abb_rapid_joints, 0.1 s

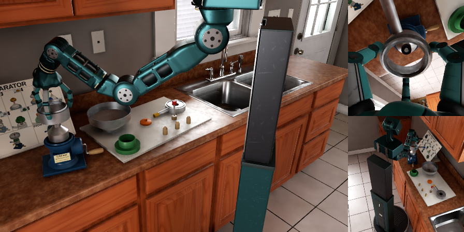R joints -16 50 81 -13 -92 -164, 650 133 255, 0 0 -100, -100 9 0, 105, tips 0 -61 153, 52 30 153, -53 30 153. Torso joints 804. Base. Camera -73 959 752, 26 -85 -46, -96 -29 1
MoveAbsJ [-15.8,49.8,81.3,-13.2,-92.3,-164.4], vmax, fine, tool0;
g_MoveTo 105.1;
Set_thumb [0.0,-61.1,152.8];
Set_index [52.4,30.3,153.1];
Set_middle [-52.8,30.5,153.1];
Set_torso [804.1];
Set_base [0.0,0.0,0.0];

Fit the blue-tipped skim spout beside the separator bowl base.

MoveAbsJ [-16.0,48.5,81.0,-13.3,-90.7,-164.0], vmax, fine, tool0;
g_MoveTo 90.4;
Set_thumb [0.0,-41.9,151.8];
Set_index [26.9,14.3,150.1];
Set_middle [-27.8,14.5,150.1];
